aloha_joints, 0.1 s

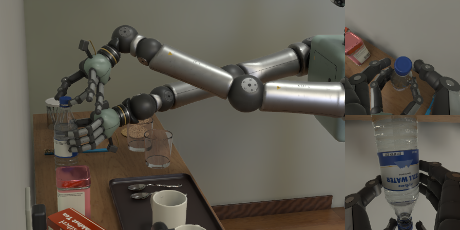R joints 78 -15 -67 27 -5 -15 -26, 891 203 112, 86 47 -19, -48 88 1, 52, tips 0 -38 144, 23 31 146, 0 31 146, -23 32 146. L joints 88 0 -46 36 -2 -83 151, 890 199 219, 65 53 -54, 63 -78 -1, 39, tips 0 29 145, 23 -102 129, 0 -27 147, -23 -103 129. Torso joints 514. Camera 771 1621 700, -10 -93 -35, -99 10 3
[1.529, -0.003, -0.809, 0.626, -0.038, -1.454, 2.632, 0.31, 0.000, 0.029, 0.145, 0.023, -0.102, 0.129, 0.000, -0.027, 0.147, -0.023, -0.103, 0.129, 1.364, -0.262, -1.175, 0.475, -0.091, -0.268, -0.457, 0.41, 0.000, -0.038, 0.144, 0.023, 0.031, 0.146, 0.000, 0.031, 0.146, -0.023, 0.032, 0.146, 0.514]

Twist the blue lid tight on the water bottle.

[1.526, -0.002, -0.809, 0.634, -0.037, -1.459, 2.632, 0.23, 0.000, 0.024, 0.145, 0.023, -0.102, 0.130, 0.000, -0.022, 0.147, -0.023, -0.103, 0.130, 1.363, -0.261, -1.175, 0.479, -0.091, -0.270, -0.458, 0.30, 0.000, -0.018, 0.140, 0.023, 0.020, 0.143, 0.000, 0.020, 0.143, -0.023, 0.020, 0.144, 0.514]
